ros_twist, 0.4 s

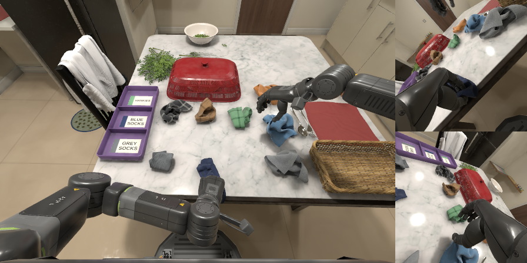R 502 -254 179, 0 1 -100, 77 64 1, 44, tips 15 18 124, 21 76 125, 4 77 125, -12 77 122, -27 79 109. L 266 -63 23, 12 -3 -99, -95 27 -13, 13, tips 15 -33 124, 21 -60 125, 4 -63 125, -13 -59 122, -28 -61 109. Base. Head 0 52. Camera 77 -2 643, 60 0 -80, 0 -100 0

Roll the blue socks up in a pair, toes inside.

right_twist: {linear: {x: 0.000, y: 0.000, z: 0.000}, angular: {x: 0.00, y: 0.00, z: 0.00}}
right_gripper: {position: 0.044}
right_thumb: {thumb_x: 0.000, thumb_y: 0.000, thumb_z: 0.000}
right_index: {index_x: 0.000, index_y: 0.000, index_z: 0.000}
right_middle: {middle_x: 0.000, middle_y: 0.000, middle_z: 0.000}
right_ring: {ring_x: 0.000, ring_y: 0.000, ring_z: 0.000}
right_little: {little_x: 0.000, little_y: 0.000, little_z: 0.000}
left_twist: {linear: {x: 0.000, y: 0.001, z: 0.001}, angular: {x: 0.01, y: 0.04, z: 0.00}}
left_gripper: {position: 0.000}
left_thumb: {thumb_x: 0.005, thumb_y: -0.039, thumb_z: -0.013}
left_index: {index_x: -0.001, index_y: 0.022, index_z: -0.008}
left_middle: {middle_x: 0.001, middle_y: 0.015, middle_z: -0.006}
left_ring: {ring_x: 0.000, ring_y: 0.007, ring_z: 0.000}
left_little: {little_x: 0.000, little_y: 0.006, little_z: 0.000}
cmd_vel: {linear: {x: 0.000, y: 0.000}, angular: {z: 0.000}}
head: {pan: 0.00, tilt: 0.00}
